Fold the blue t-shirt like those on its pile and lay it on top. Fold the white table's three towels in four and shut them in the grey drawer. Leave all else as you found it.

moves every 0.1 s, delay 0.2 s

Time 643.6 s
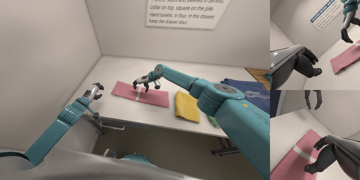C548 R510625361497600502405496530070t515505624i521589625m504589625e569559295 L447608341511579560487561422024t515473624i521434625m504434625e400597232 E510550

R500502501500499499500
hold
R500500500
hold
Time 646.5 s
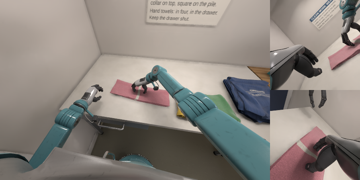C548 R508629360499600501403499525058t515511624i521583625m504583625e554567291 L446608337511579561487562422024t515473624i521434625m504434625e411601224 E510550

Rt500504500i500495500m500495500
Rt500504500i500495500m500495500
Rt500504500i500495500m500495500
Rt500504500i500495500m500495500
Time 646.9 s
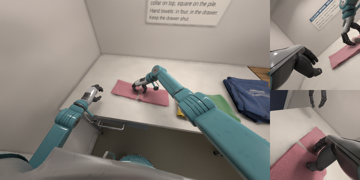C548 R508629360499600501403499525050t515514624i521579625m504578625e554567291 L446608337511579561487562422024t515473624i521434625m504434625e411601224 E510550

Rt500504500i500495500m500495500
Rt500504500i500495500m500495500
Rt500504500i500495500m500495500
Rt500504500i500495500m500495500
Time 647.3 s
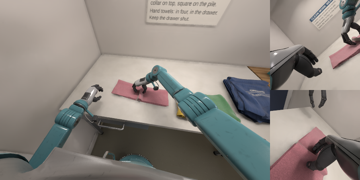C548 R508629360499600501403499525042t515517624i521573625m504573625e554567291 L446608337511579561487562422024t515473624i521434625m504434625e411601224 E510550

Rt500504500i500495500m500495500
Rt500505500i500495500m500495500
Ri500494500m500495500
Rt500506500i500494500m500495500
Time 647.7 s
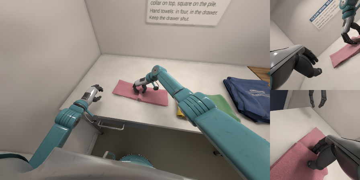C548 R508629360499600501403499525034t515519624i521569626m504568625e554567291 L446608337511579561487562422024t515473624i521434625m504434625e411601224 E510550

Ri500493500m500495500
Rt500506500i500493500m500494500
Rt501507500i500492500m500494500
Rt501507500i500491499m500494500
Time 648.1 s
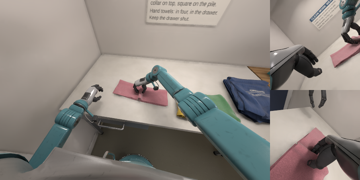C548 R508629360499600501403499525027t514521625i521564626m504563626e554567291 L446608337511579561487562422024t515473624i521434625m504434625e411601224 E510550

Rt501508500i500490499m500494500
Rt501503499i500490498m500493499
Ri500491498m500493499
Ri500492498m500493499
